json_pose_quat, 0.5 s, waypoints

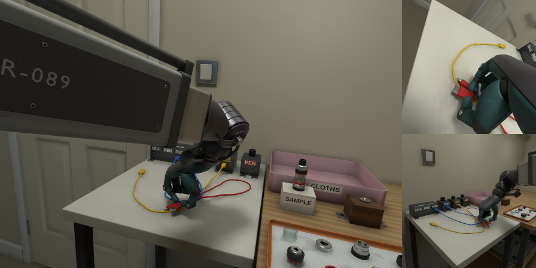R 517 -170 17, -4 -5 -100, 54 84 -6, 0, tips 18 35 104, 20 60 104, 6 34 78, -8 29 71, -17 31 63. Base. Camera 36 -300 302, 96 18 -22, 20 -98 6
{"arm": {"position": [0.517, -0.170, 0.017], "rotation": [0.013, -0.282, -0.959, 0.030], "gripper": 0.000, "thumb": [0.018, 0.035, 0.104], "index": [0.020, 0.060, 0.104], "middle": [0.006, 0.034, 0.078], "ring": [-0.008, 0.029, 0.071], "little": [-0.017, 0.031, 0.063]}, "base": [0.000, 0.000, 0.000]}

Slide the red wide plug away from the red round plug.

{"arm": {"position": [0.528, -0.145, 0.001], "rotation": [0.013, -0.314, -0.949, 0.029], "gripper": 0.001, "thumb": [0.018, 0.046, 0.097], "index": [0.021, 0.048, 0.098], "middle": [0.006, 0.033, 0.074], "ring": [-0.008, 0.029, 0.066], "little": [-0.016, 0.031, 0.060]}}
